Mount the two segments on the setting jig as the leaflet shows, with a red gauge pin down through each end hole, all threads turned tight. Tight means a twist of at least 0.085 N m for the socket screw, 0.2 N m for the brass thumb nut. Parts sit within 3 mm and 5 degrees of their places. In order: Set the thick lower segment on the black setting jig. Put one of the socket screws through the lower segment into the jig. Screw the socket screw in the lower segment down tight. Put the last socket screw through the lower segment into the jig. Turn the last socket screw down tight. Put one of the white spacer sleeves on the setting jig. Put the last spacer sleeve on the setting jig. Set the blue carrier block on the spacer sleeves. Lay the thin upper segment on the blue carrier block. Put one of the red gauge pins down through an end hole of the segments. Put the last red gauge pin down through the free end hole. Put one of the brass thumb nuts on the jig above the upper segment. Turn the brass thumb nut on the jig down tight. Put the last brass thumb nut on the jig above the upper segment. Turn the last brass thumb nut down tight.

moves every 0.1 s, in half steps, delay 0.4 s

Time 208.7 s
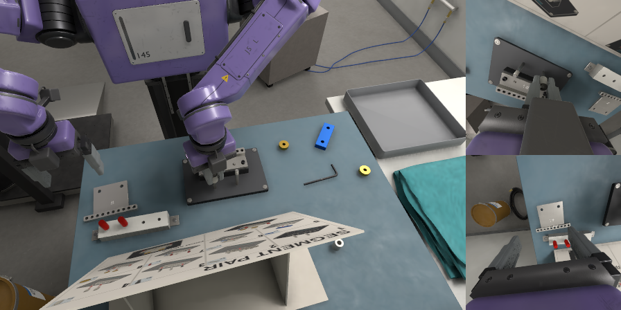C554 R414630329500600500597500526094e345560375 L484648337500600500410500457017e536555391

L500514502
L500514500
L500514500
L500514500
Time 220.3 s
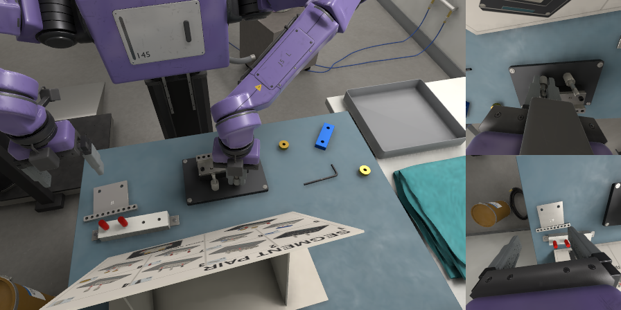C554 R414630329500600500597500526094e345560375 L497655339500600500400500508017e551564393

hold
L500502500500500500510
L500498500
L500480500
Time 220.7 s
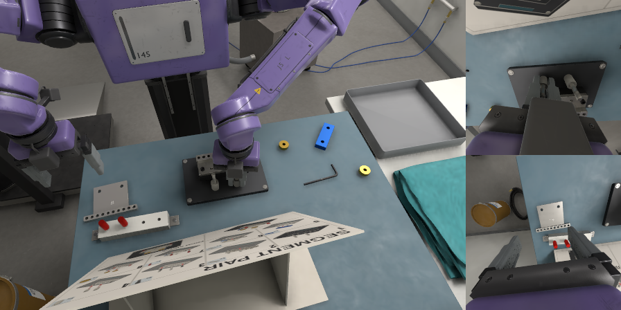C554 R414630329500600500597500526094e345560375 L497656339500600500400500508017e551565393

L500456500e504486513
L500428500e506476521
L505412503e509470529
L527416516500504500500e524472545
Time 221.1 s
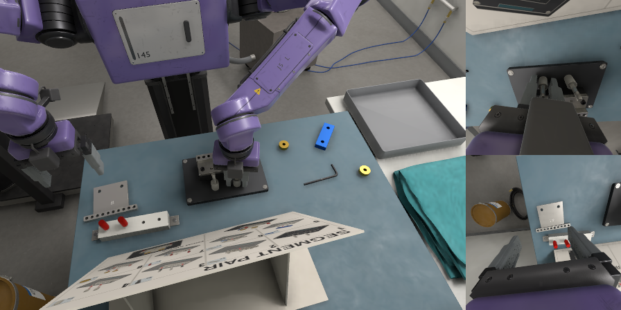C554 R414630329500600500597500526094e345560375 L497656339500600500400500508027e551564393

L556436533502510500523e547484561
L590462554502516500500e572504581
L613482570502518500500e588522599
L627494578500520500500e592540614
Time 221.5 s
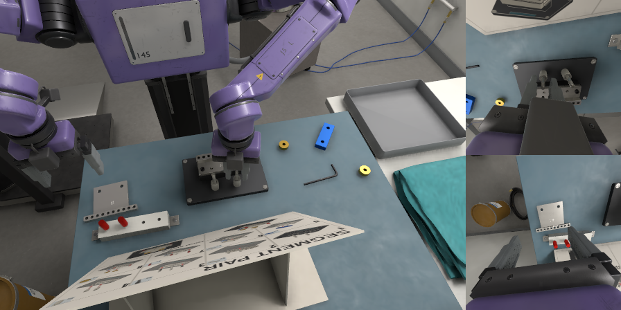C554 R414630329500600500597500526094e345559375 L498644340500600499400500508027e553560398

L629500582502522500500e590558623
L629502582502522500500e580574628
L629502582502522498500e569592630
L629508582502522498500e556614630
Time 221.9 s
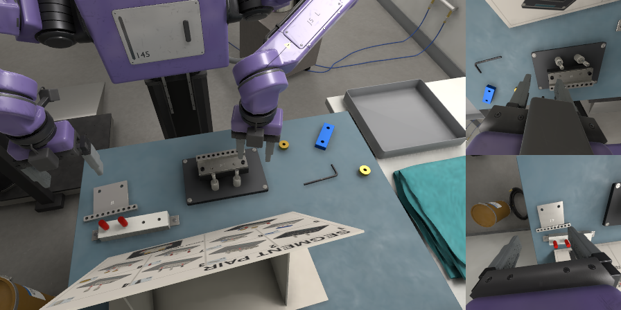C554 R414630329500600500597499526094e345560375 L516637350499600500402500518050e567562414

L627516580502524498500e541640625
L616536572502522498500
L597556561502520498500
L568572543504516497500
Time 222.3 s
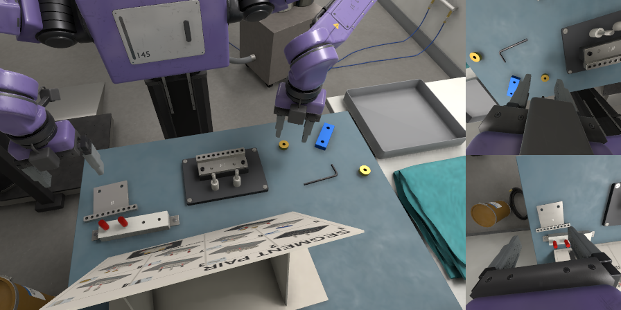C554 R414630329501600500597499526094e345560375 L535637362499600499404500530050e580578437

L541574528504512497500
L518562513
L507546507
L502526502
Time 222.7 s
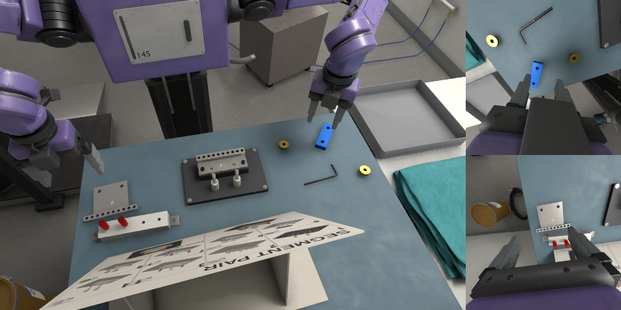C554 R414630329500600500597500526094e345560375 L554643374499600499409499542050e582602454

hold
hold
hold
hold
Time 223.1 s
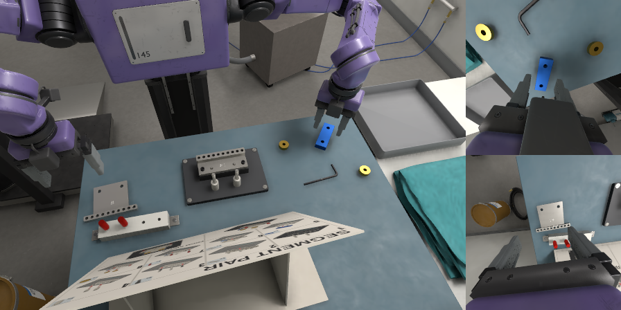C554 R414630329500600500597500526094e345559375 L558654376500600500411500545050e581607457

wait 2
L500508502
L500516502
L499526504
L498528502
L498526502
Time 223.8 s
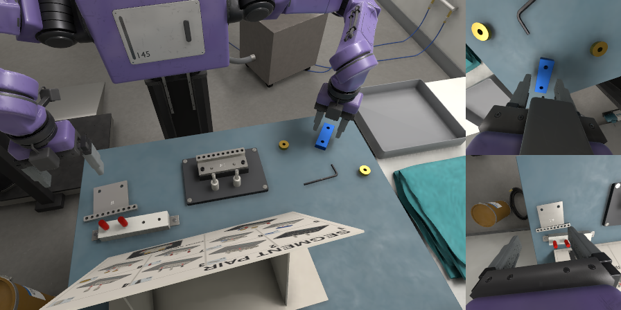C554 R414630329500600500597500526094e345559375 L558654376500600500411500545050e581607457

L500522502
L500516500
L500510500
hold
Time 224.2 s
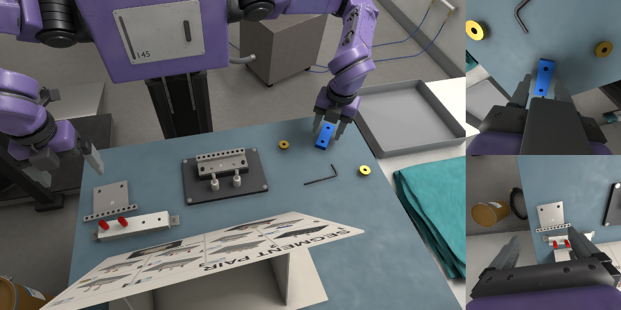C554 R414630329500600500597500526094e345559375 L558658377500600501411500545050e581608457

L500502500
L500500500500500500460
L500500500500500500460
L500500500500500500460
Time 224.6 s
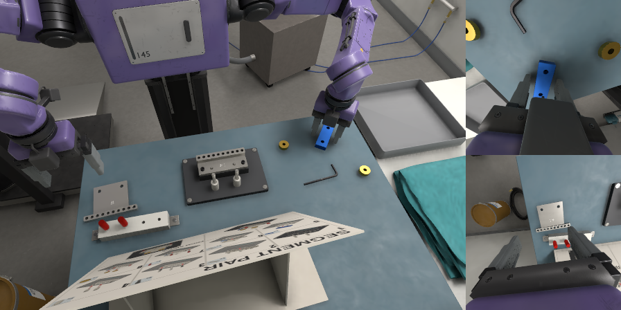C554 R414630329500600500597500526094e345559375 L558661377500600501411500545050e581609457

L500500500500500500490
L500500500500500500490
L500500500500500500490
hold
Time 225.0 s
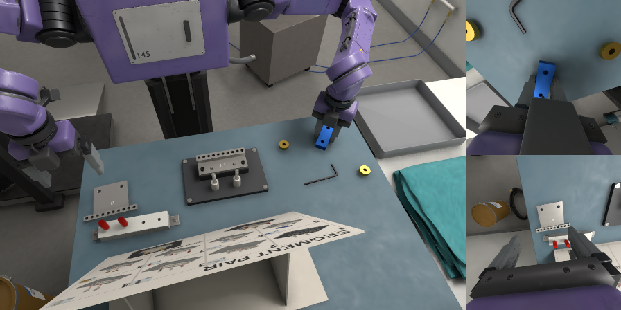C554 R414630329500600500597500526094e345559375 L558661377500600501411500545029e581609457

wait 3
L500480500
L498456498500504500500
L489422494500514500500
L475400486500526500500
L451392472500536500500
L428398459500540502500
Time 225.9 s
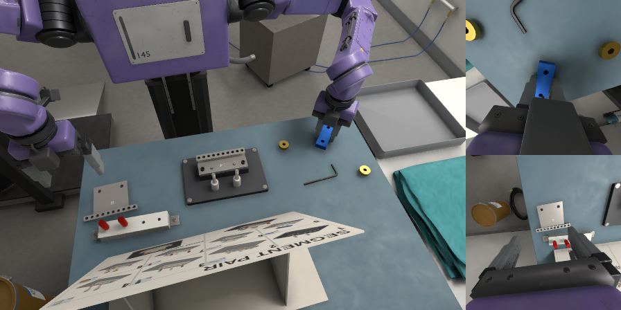C554 R414630329500600500597500526094e345559375 L558658377500600501411500545029e581608457

L406418445500542502500
L390440437500542502500e479364402
L381464431498544500500e463378391
L377480429498544502500e450396385
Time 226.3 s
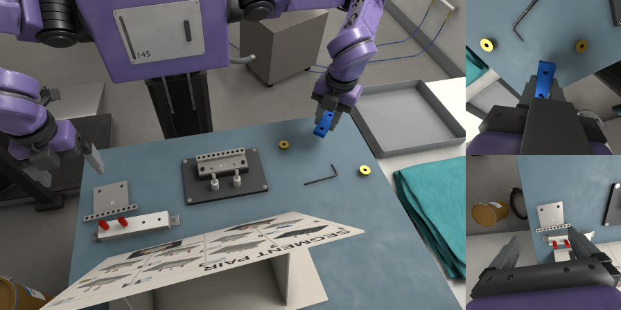C554 R414630329500600500597500526094e345559375 L549639372500600501423500563029e583595450

L374492428498544502500e442414382
L374498428498544502500e433434381
L374500426498544502500e427456380
L374500426496544503500e424472387
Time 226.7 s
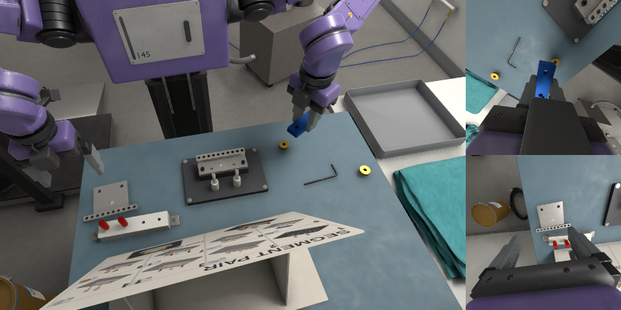C554 R414630329500600500597500526094e345560375 L529633360501600501441500581029e577572432

L377502429498542502500e421484394
L384508436498538502500e423496403
L406522447498530502500
L428534459498520502500
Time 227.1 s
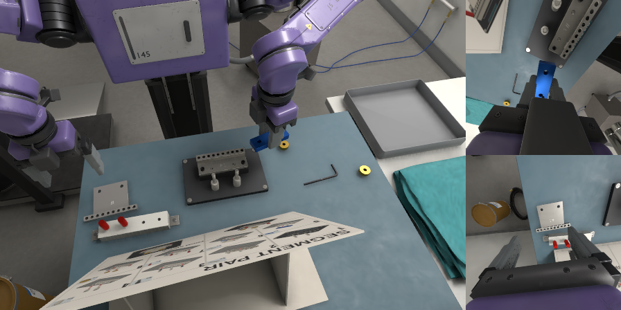C554 R414630329500600500597500526094e345559375 L511632349501600501462499592029e565562411

L459538474
L482536487
hold
L502512500
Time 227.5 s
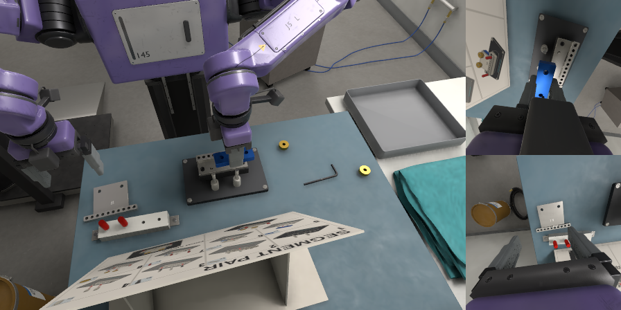C554 R414630329500600500597500526094e345559375 L492636339500600501481499598029e552562396

hold
hold
hold
hold
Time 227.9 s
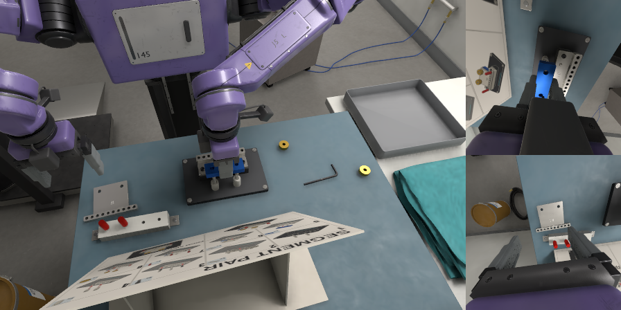C554 R414630329500600500597500526094e345560375 L491640338500600500482500598029e550564393

hold
L500502500
L500506500
L500510500
L500510500
L500510500
L500510500
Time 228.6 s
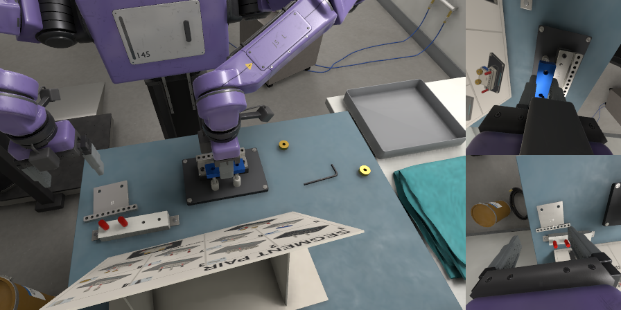C554 R414630329500600500597500526094e345560375 L491641338500600500481500598029e551564393

L500512500
L500512500
L500514500
L500512500
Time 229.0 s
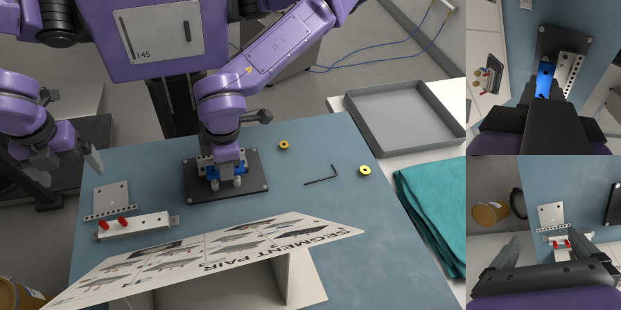C554 R414630329500600500597500526094e345560375 L491643338500600500481500598029e550565393

L500512500
L500510500
L500510500
hold
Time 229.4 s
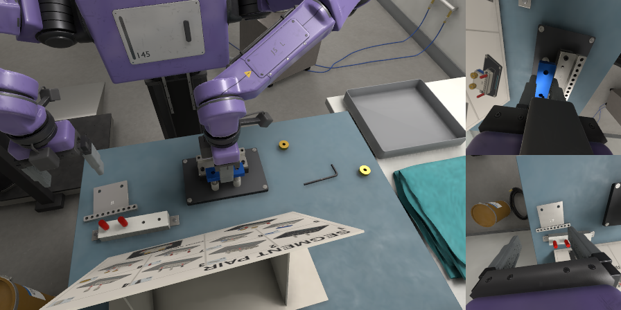C554 R414630329500600500597500526094e345560375 L491645338500600500481500598029e550565392

L500504500
L500504500
L500506500
hold
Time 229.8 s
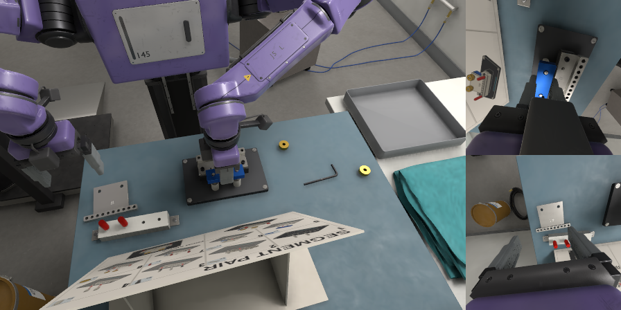C554 R414630329500600500597500526094e345559375 L491646338500600500481500598029e550566392

L500500500
hold
hold
hold
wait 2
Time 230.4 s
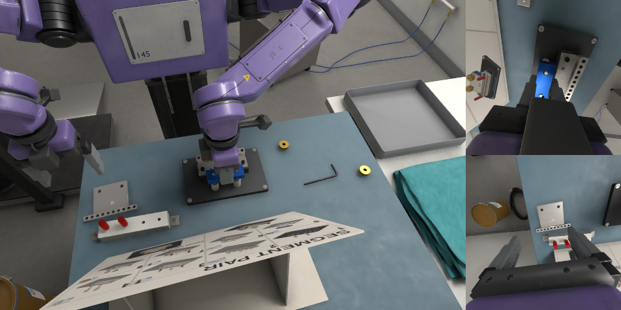C554 R414630329500600500597500526094e345560375 L491646338500600500481500598029e550566392

L500500498
L497502494
L497504492
L497504496
L500504500
L503504506
L505504507
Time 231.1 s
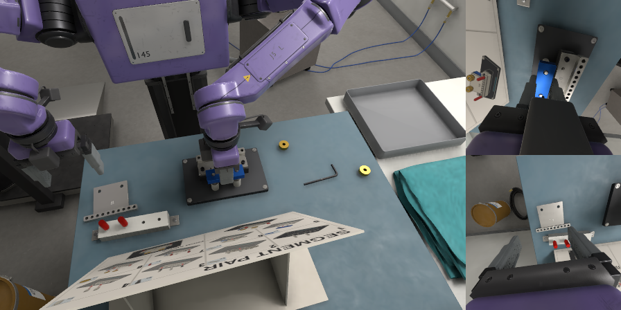C554 R414630330500600500597500526094e345560375 L491646338500600501482500598029e550566391

L507504503
L507504495
L505502493500500500500
L499500496
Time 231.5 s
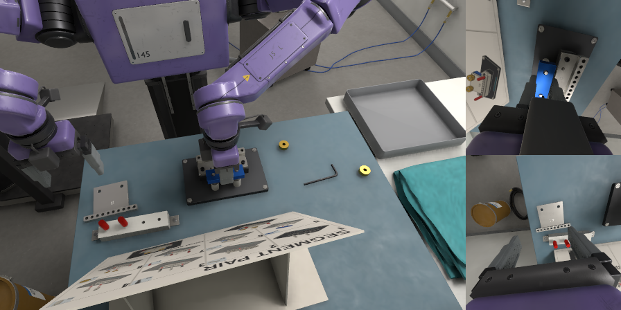C554 R414630329500600500597499525094e345560375 L491646339500600500482500598029e550566392

L496500501
L492502503
L494502503
L500500500
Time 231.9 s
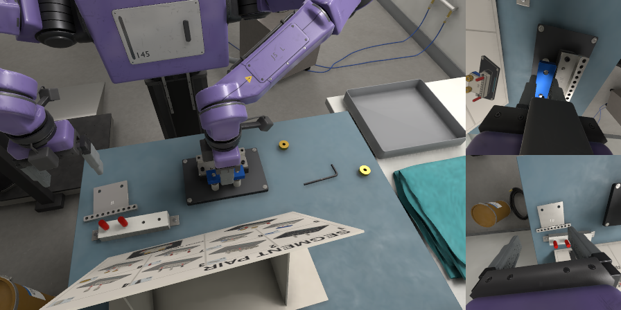C554 R414630330500600500597500525094e345560375 L491647338499600500482500598029e551566392

L502502498
L502506498
L502510498
L500512500
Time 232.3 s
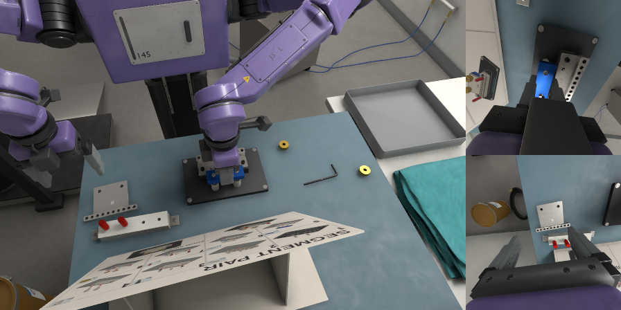C554 R414630329500600500597500526094e345560375 L491647338500600500482500598029e550566392

L500514500
L500514500
L500514500
L500512500
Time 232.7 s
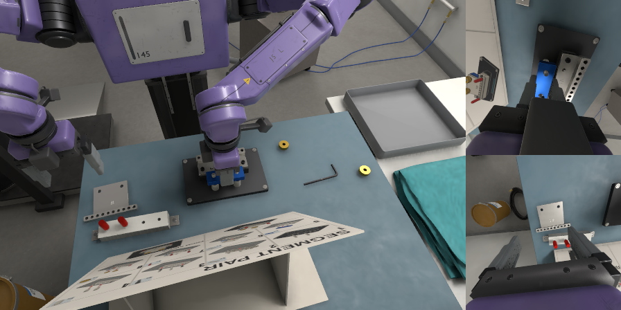C554 R414630329500600500597500526094e345560375 L491649338500600500482500598029e550567391

L500510500
hold
hold
R505520505 L500502500500500500512
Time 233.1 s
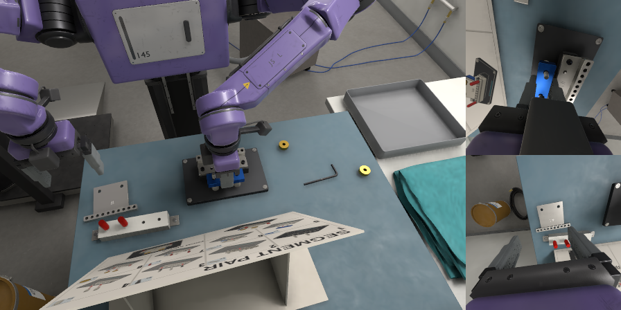C554 R414630329500600500597500526094e345560375 L491651338500600500482500598029e550567391

R512542512 L500498500
R518574521 L500480500
R523592527e513520471 L504458501500498500500e509488515
R523596527e515524467 L526442512500486500500
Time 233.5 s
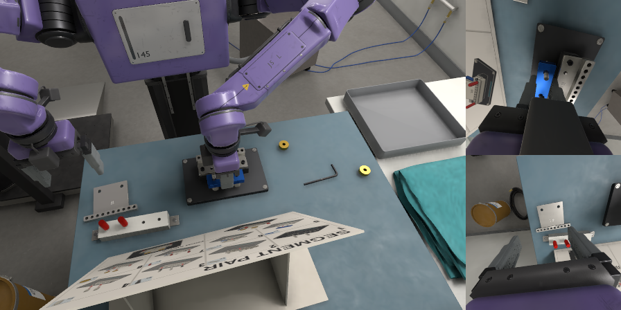C554 R414631329500600500597500525094e345560375 L491651338500600500482500598042e550567390

R522586525e517524469 L555438525500470502505
R515566518 L592446539500452500500
R510546512 L618462551500440500500
R505526505 L634472559502434500500e577494609
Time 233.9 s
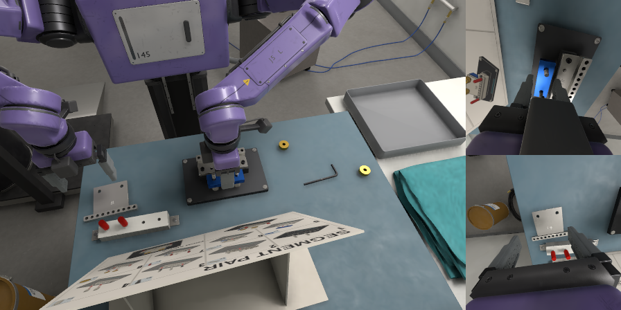C554 R418647334500600500597500525094e348562371 L493645339500600500477500597047e551566393

L638478560502432500500e576510615
L638480562502430500500e571522618
L638480562502430500500e563532621
L638480562502430500500e556548618
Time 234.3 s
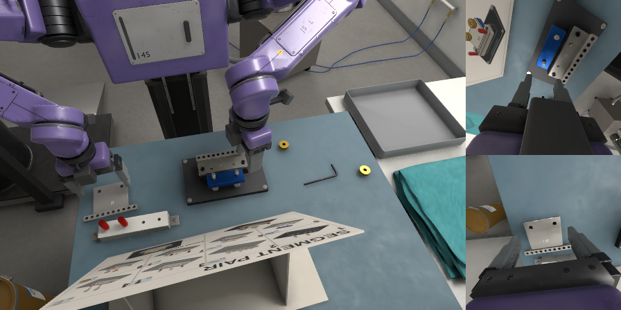C554 R420655336500600500597500526094e350565367 L513638348499600499446500584046e563562408

L638480560502432500500e548560614
L631482557502434500500e543588600
L620482553502440498500e536608583
L605486545504452497500e526608560
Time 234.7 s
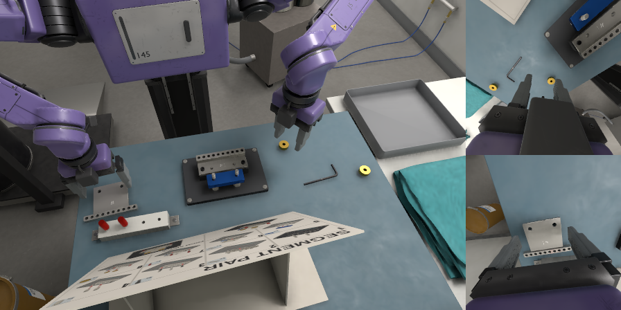C554 R420655335500600500597499526094e350565367 L537634358499600499416499555046e575567430

L588490538504464497500e516592546
L565492528504478497500
L546494519502488498500
L526496510502494498500
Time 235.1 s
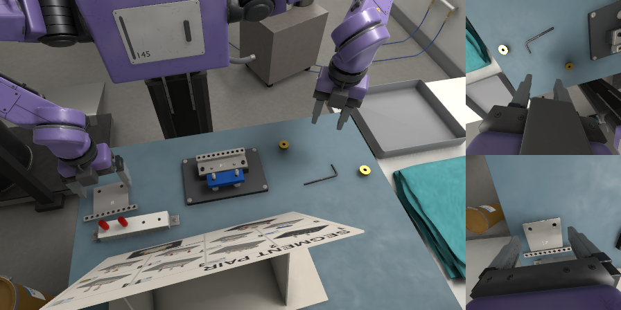C554 R420655336500600500597500526094e350565367 L557631366499600499403499524046e582584445

hold
hold
hold
R498508502
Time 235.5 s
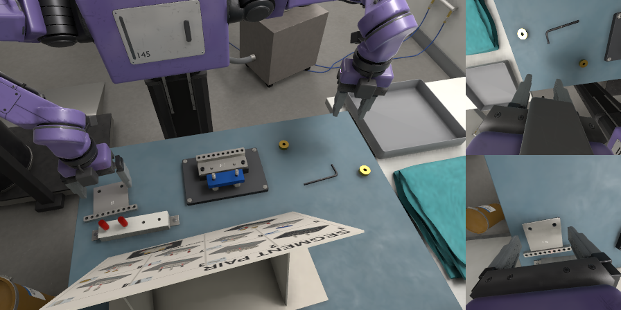C554 R420655336500600500597500526094e350565367 L564630369499600500401499517046e582593450

R498516502 L500500502
R499524504
R498528502
R500526502
R500522500
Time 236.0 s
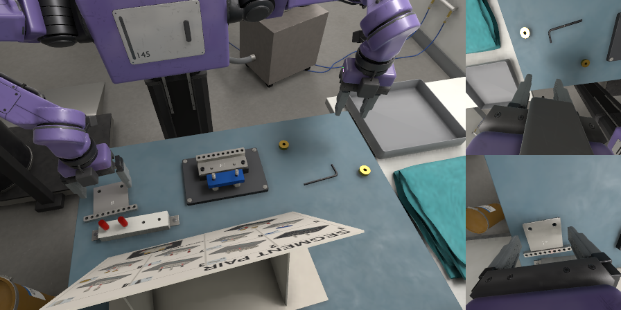C554 R420655336500600500597500526094e350565367 L564630370500600500401500517046e582593450

R500516500
R498510500
hold
hold
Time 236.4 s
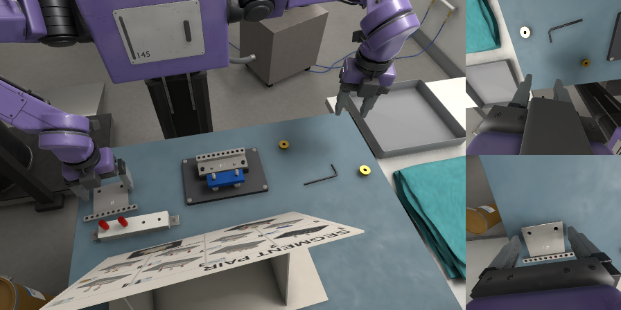C554 R420660336500600500597500526094e351566365 L564630370500600500401500517046e582593450

hold
R500500500500500500460
R500500500500500500460
R500500500500500500460
